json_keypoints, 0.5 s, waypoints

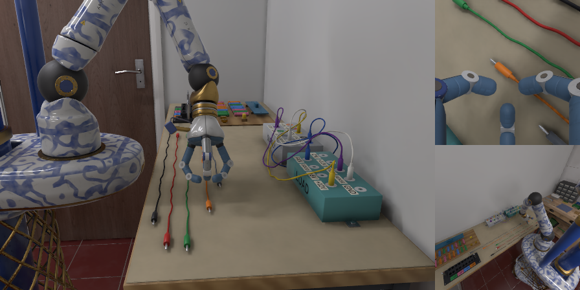R 394 -151 897, 0 -53 -85, 2 85 -53, 28, tips 0 -22 132, 19 11 133, -19 11 133. Base. Camera 361 -862 1215, 8 95 -31, 100 -8 0
{"arm": {"points": [394.9, -87.3, 998.8, 393.9, -171.6, 910.0, 394.8, -130.5, 884.3], "thumb": [0.0, -22.2, 132.5], "index": [19.4, 10.8, 133.1], "middle": [-19.3, 11.2, 132.7]}, "base": [0.0, 0.0, 0.000]}

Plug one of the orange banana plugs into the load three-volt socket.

{"arm": {"points": [393.8, -88.3, 985.1, 393.8, -173.9, 897.6, 393.5, -133.2, 871.2], "thumb": [0.0, -22.5, 132.4], "index": [19.5, 10.8, 133.0], "middle": [-19.4, 11.2, 132.6]}}
